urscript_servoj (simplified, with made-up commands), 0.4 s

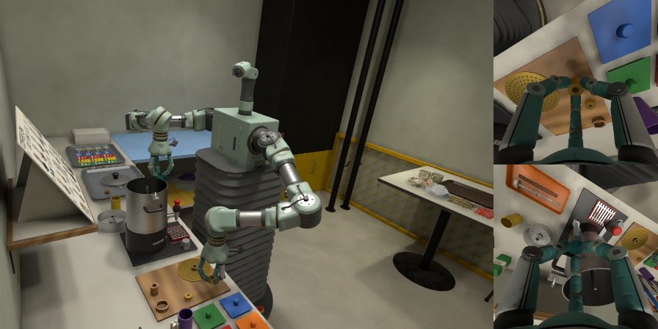R joints 84 25 -71 121 -138 137 143, 392 -78 1042, 0 -1 -100, 15 99 0, 21, tips 0 -19 147, 16 9 146, -16 9 146. L joints 55 67 -77 113 -138 93 110, 392 364 821, 0 0 -100, -1 100 0, 19, tips 0 16 146, 15 -9 146, -16 -9 146. Torso joints 398. Base. Camera 909 1035 1573, -63 -69 -35, -77 63 12
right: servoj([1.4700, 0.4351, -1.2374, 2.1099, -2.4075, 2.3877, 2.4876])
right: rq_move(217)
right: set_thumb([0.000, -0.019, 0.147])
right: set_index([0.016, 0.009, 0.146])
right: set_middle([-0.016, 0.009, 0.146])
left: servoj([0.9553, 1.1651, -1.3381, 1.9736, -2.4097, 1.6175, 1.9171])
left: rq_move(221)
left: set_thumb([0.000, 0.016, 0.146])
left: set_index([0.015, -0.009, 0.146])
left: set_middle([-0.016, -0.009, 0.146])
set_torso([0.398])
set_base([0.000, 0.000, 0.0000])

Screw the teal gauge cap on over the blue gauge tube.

right: servoj([1.6004, 0.4669, -1.3988, 2.1126, -2.1950, 2.1285, 1.5437])
right: rq_move(215)
right: set_thumb([0.000, -0.019, 0.146])
right: set_index([0.017, 0.010, 0.146])
right: set_middle([-0.017, 0.009, 0.146])
left: rq_move(248)
left: set_thumb([-0.001, 0.006, 0.141])
left: set_index([0.001, -0.003, 0.139])
left: set_middle([0.001, 0.000, 0.136])
set_base([0.000, 0.000, 0.0001])
